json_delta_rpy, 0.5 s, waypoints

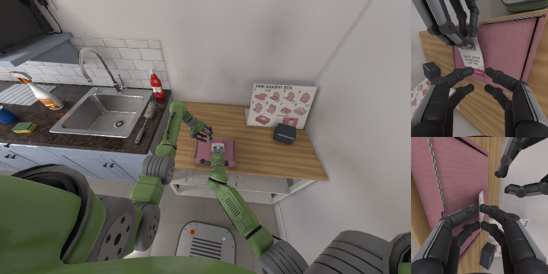R 528 15 912, 86 7 -50, 50 4 87, 0, tips 19 -6 146, 18 7 147, -18 8 146, -18 -5 146. L 594 86 944, 4 -57 -82, -6 82 -57, 20, tips 18 18 146, 18 -18 147, -18 -18 146, -18 18 147. Base. Camera 106 14 1597, 60 10 -80, 17 -99 0

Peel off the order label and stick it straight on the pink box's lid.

{"right": {"position": {"x": -5.4, "y": -1.5, "z": -13.6}, "rotation": {"roll": 0.1, "pitch": 0.1, "yaw": 0.0}, "thumb": {"thumb_x": 0.0, "thumb_y": 3.0, "thumb_z": -1.4}, "index": {"index_x": 0.0, "index_y": -7.0, "index_z": -2.9}, "middle": {"middle_x": 0.0, "middle_y": -6.8, "middle_z": -2.9}, "ring": {"ring_x": 0.0, "ring_y": 5.4, "ring_z": -2.3}}, "left": {"position": {"x": 6.2, "y": -77.9, "z": -40.2}, "rotation": {"roll": 0.5, "pitch": 0.2, "yaw": 0.0}, "thumb": {"thumb_x": 0.0, "thumb_y": 0.1, "thumb_z": -0.5}, "index": {"index_x": 0.0, "index_y": 0.3, "index_z": -0.8}, "middle": {"middle_x": 0.0, "middle_y": 0.5, "middle_z": -0.5}, "ring": {"ring_x": 0.0, "ring_y": 0.5, "ring_z": 0.0}}, "base": {"forward": 0.0, "left": -0.1, "turn_left": 0.0}}
